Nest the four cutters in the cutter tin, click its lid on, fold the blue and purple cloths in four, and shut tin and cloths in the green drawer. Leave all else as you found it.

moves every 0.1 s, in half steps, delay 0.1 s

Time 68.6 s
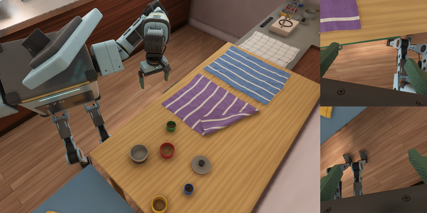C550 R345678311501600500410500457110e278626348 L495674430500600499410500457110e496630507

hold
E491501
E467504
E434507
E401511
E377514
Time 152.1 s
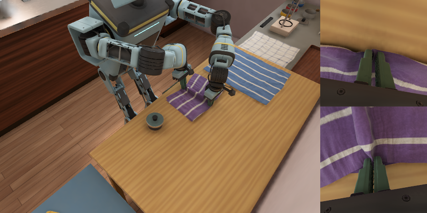C550 R538718466519597482431501428004e494630416 L570718435500600500431500428008e579642508

R495466494499496501490 L496470496500496500500
R481446485 L482448486
R464432476 L464434476500498500500
R453422467 L455422468
R448418464 L452416465e472452469
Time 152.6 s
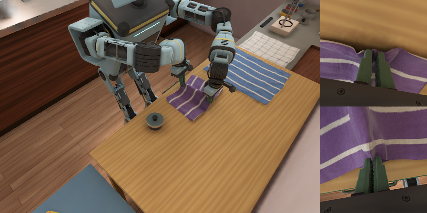C550 R533705462520596482432500427004e486619409 L565706431499600500433500426008e577635505

R448416464 L452416465
R448416464 L452414465
R449418465e426448467 L452418465
R453424467e428454471 L456422467499500499500
R463440474e442470477 L466440474
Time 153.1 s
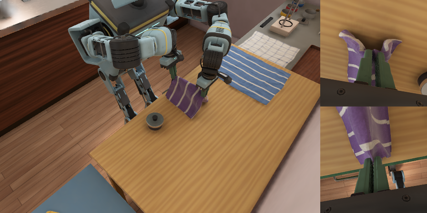C550 R519682452520596482432500426004e466606399 L551683422499600500432500426007e567623497

R475460482e460482485 L477458483
R489482491e480492493 L489482491
R497494497e493496498
Re500500500
L501500501
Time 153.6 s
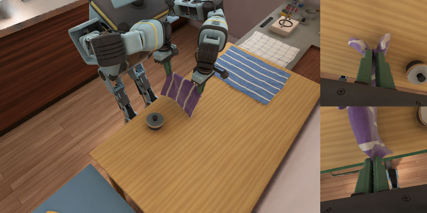C550 R514675449519597482432500426004e461603397 L547676419500600500432500427007e564621495

hold
hold
hold
hold
hold
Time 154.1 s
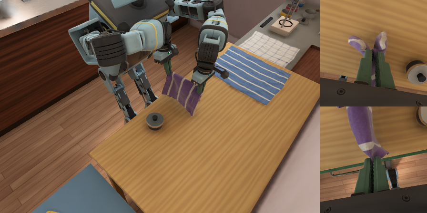C550 R514675449519597482432500427004e461603397 L547675419500600500432500426007e564621495

hold
R511510512 L509512510
R522524524 L522526524
R535542538 L535544538
R545556546e572526537 L543556547
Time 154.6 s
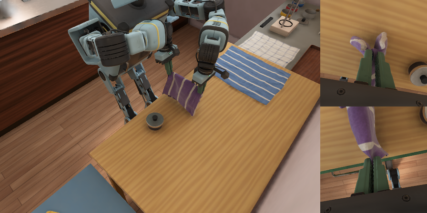C550 R517678452519597482432500427004e468605401 L550679422500600500432500427007e569623499

R546566550e574530543 L546566553
R544570549e570536544 L544570552
R543574550e569542548 L543574550
R542574549 L542574549501500501500
R543572547 L542572549
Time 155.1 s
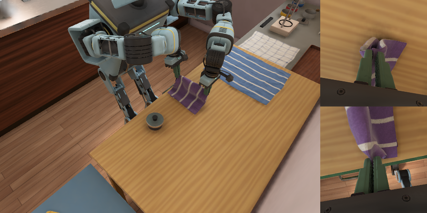C550 R529697466519597482432500427004e488616414 L562698436500600500432500426007e581631512

R542570546 L540572547
R538558541 L536560543
R534548537 L532548535e516516529
R527534530 L527534530
R520524522 L520524522
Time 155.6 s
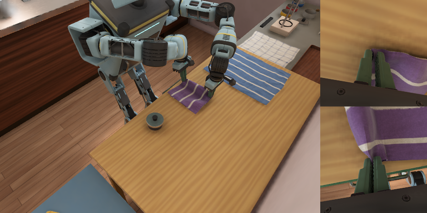C550 R540714477519597482432500427004e499628426 L572714447500600500433500426008e586638521

R511512512 L511512512
R503504503500498500532 L504504504500500500528
R499500501
hold
hold
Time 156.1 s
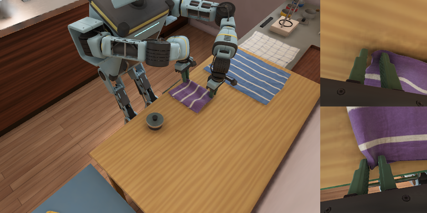C550 R542716479519597482433500426031e500629427 L575716449500600500433500426035e587638523

hold
hold
R500484500 L499484499
R501466499 L499466499
R501446499 L500444500
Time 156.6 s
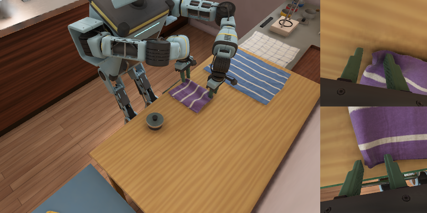C550 R542712479519597482433500426036e499627427 L575713449500600500433500426036e587637523

R500430500 L500430500
R500424500 L500424500
R500428500 L500428500
R500444497 L501444499
R501462499 L501462499
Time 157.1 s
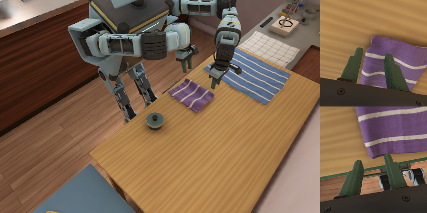C550 R542694479519597482433500426036e495617425 L575694449500600500432500426036e587628525

R500482500 L500482500
L500494500
hold
hold
hold
R503496489503508500503 L504494502501492501503
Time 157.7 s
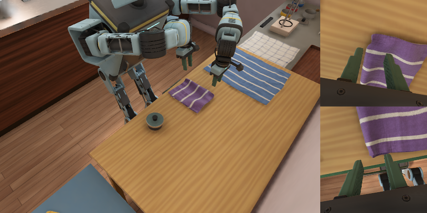C550 R542692479519597482433500426036e495616424 L575692449500600500432500426036e587627525

R507490475506516500500e487492482 L511488503501482501500e498486504
R509484459508524500500 L515482505500474503500
R509480451511530501500 L520478507498466504500
R511478447511534501500 L522476507500462506500
R514478447511534501500 L521474505500462506500
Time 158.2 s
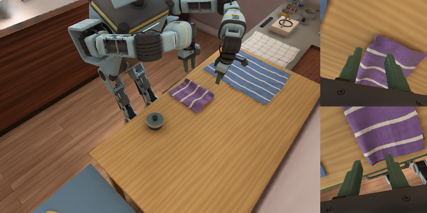C550 R544687468515598486417505444039e490615417 L579687451496600499454498411039e587624528

R514478447511534501500 L520476507500462506500
R511478447511534501500 L521476508498462504500
R511478450511534501500 L520476507498462504500
R512478448511534501500 L520476507500462506500
R511480450511534501500 L520476507500462506500
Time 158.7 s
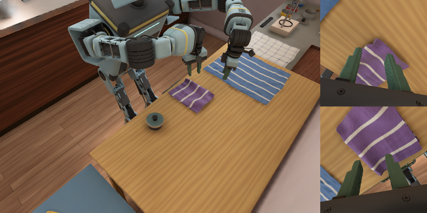C550 R547681454511599493404509474039e483616408 L584680453491600497488496401039e588622532

R512480451511534501500 L521476505501462504500
R512478451510534502500 L521476505501462504500e498484510
R512478451510534502500 L520478507500462506500
R512480451511534501500 L520478507498464504500
R512480451511536501500 L521478505498462504500
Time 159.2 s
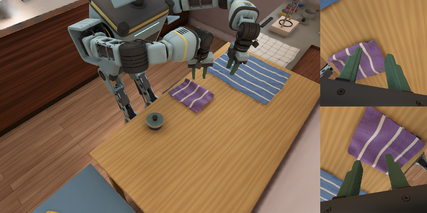C550 R550675441509600501401509507039e478616403 L590674454488599493524496403039e588620535

R514478450511534501500 L521476505498462504500
R514478450511534501500 L521474505500462506500
R514480450511534501500 L521474505500462506500
R514478450510534499500 L521474505501462504500
R514476447510534499500e490494492 L522476507501464504500
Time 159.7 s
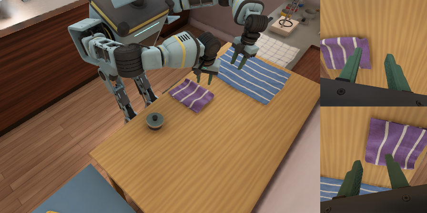C550 R554669427511599509408506540039e474617400 L596667456486598488557498418039e588617538

R514476447511534501500e493496495 L521478505498466504500
R514476447511534501500e497498497 L518480505498472504500
R514480450510532502500 L511486503500482503500
R512482459508524500500 L506492500500490500500
R507490472506516500500
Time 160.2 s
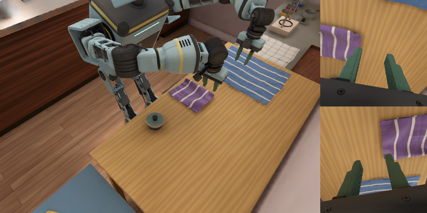C550 R558663413513598515424500565039e474617399 L600662457486598485574500433039e588616540

R503494486
R502498496500502500500
hold
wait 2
B500502500
B500505500
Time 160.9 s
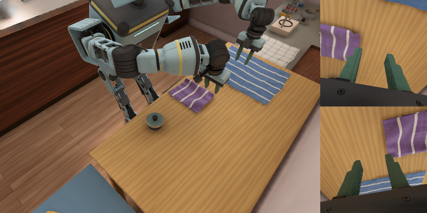C550 R558662411514598516426500567039e474617399 L600662457486598485574500433039e588616540

B500509500
L503502503 B500512500
B500516500
B501519500
B501523500
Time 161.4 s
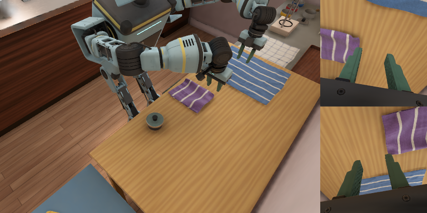C550 R562662416514598516426500567039e479617404 L604662461486598485574500433039e593616545

B500526500
L501500501 B500528500
B500530500
B501532500
B501534500
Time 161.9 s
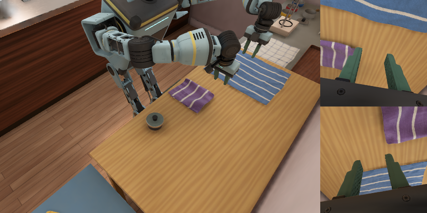C550 R572662427514598516426500567039e490617416 L614662472486598485574500433039e604616557

B501536500
B500538500
B500538500
B500538500
B501539500
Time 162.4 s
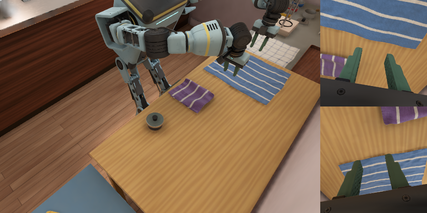C550 R586662442514598516426500567039e503617431 L628662487486598485574500433039e618616572

B501539500
B501538500
B500537500
B500536500
B501534500
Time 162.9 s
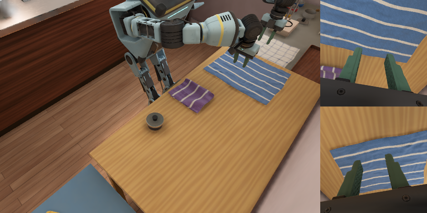C550 R601662457514598516426500567039e518617446 L643662502486598485574500433039e632616587

B501532500
B500530500
B500528500
B500526500
B501523500
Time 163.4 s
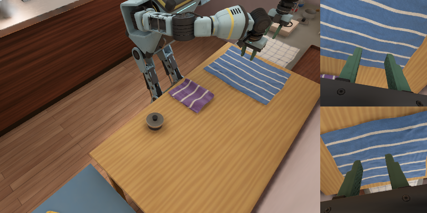C550 R612662469514598516426500567039e529617457 L654662514486598485574500433039e643616598

B501519500
B500515500
B500512500
R497498500 B500509500
B500505500
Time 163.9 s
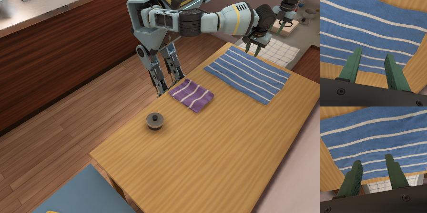C550 R618662475514598516426500567039e534617463 L660662521486598485574500433039e648616604

hold
hold
hold
hold
hold
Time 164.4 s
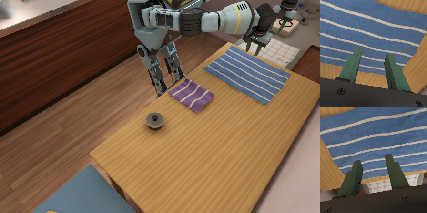C550 R619662476514598516426500567039e534617463 L661662521486598485574500433039e649616604

R497520500499500501500 L500520503501500499500
R492544500496500504500 L498544507504500496500
R487572498493500507500 L499572511507500493500
R485590498490500509500 L499588514509502492500
R482602501490502509500 L498600515510502491500
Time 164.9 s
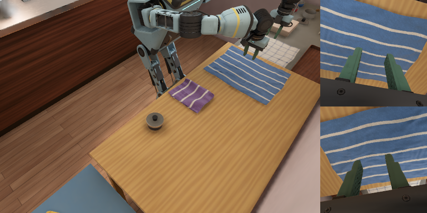C550 R617674476510599512426500567039e535622462 L661674523490599488574500433039e650620605

R482602501490502509500 L498600515510502491500e505524493
R482598498490500509500 L498596515510500491500
R483594499490500509500 L498592515510500491500
R487574501493500507500 L498572513507500493500
R492548500496500504500e510512505 L500548508506500495500
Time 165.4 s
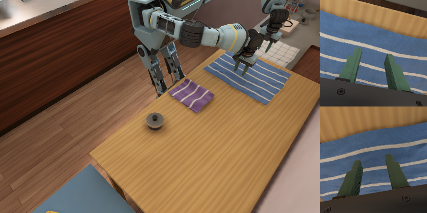C550 R612700475501600502427500568039e537632461 L660700527498600499573500432039e651628602

R496522498e506502503 L500524503
R497506500499500501500
hold
hold
R500514500 L500514500
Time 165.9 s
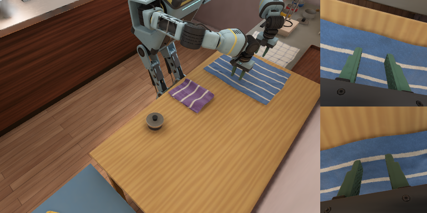C550 R611705475500600500427500568039e538632462 L660705527500600500573500432039e651629602

R501530501 L500530503
R500544503 L500542503
R501546504 L500546503
R500538503 L499540501
R499530501 L500530500
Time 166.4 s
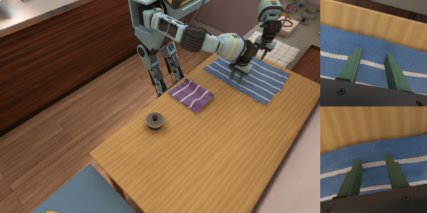C550 R612714476500600500427499568039e539638463 L660714528500600500573500432039e652634600

R499524501 L500522500
R499522501 L500520500500502500500
L500512500
R500506500500500500492 L500508500500500500492
R501506499
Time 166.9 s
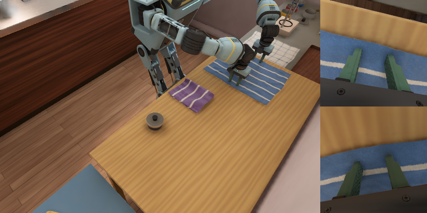C550 R611718476500600500427500568039e540640463 L660718528500600500573500432038e652636600

R501506499500500500490 L501506501501500501490
L500506503501502501493
R499504499500502500493 L500506503501502501490
hold
R499504499500500500493 L500506503500500500492
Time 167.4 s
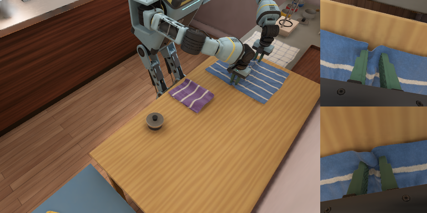C550 R612718476500600500428500569018e540640463 L660718528500600500573500431019e652636600

hold
R500504500501502501496 L500504503501502501496
hold
R500504497500500500495 L501504501503500500495
L501504501501500499500
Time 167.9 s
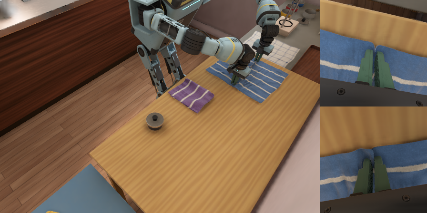C550 R612718476500600500428500569002e540640463 L660718528500600500572500431002e652636600

hold
hold
R499488499 L500488503
R494470503500498500500 L497470506501498501500
R484448512 L487450515500496500500e500462521
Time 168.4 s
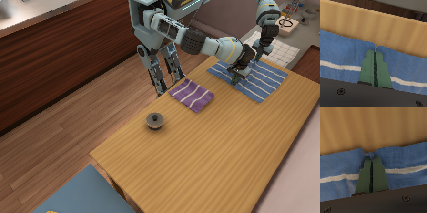C550 R611717476500600500428500569002e539638462 L660716528500600500572500431002e652635601

R471438524 L472438526
R462428532 L462428535
R457424536 L457424539
R456418538500498503500 L457420539501498501500
R454420539e472442496 L456420540
